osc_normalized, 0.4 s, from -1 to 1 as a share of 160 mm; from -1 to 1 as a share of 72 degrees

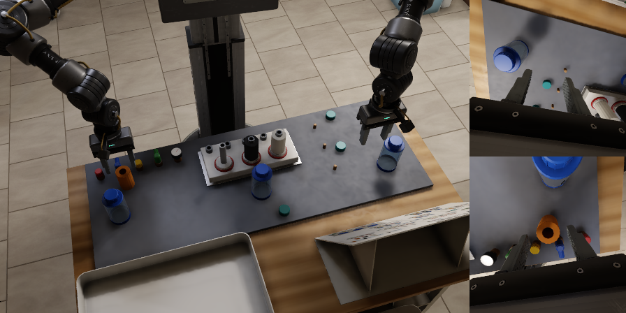R 484 -354 110, 14 1 -99, 11 -99 0, 62. L 573 349 189, 0 0 -100, 10 -100 0, 52. Base. Camera 1305 -131 1200, -59 8 -81, 16 99 -3

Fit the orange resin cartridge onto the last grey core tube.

[0.000, 0.004, -0.088, 0.000, 0.000, 0.000, -0.12, 0.000, 0.000, 0.000, 0.000, 0.000, 0.000, 0.06, 0.000, 0.000, 0.000]
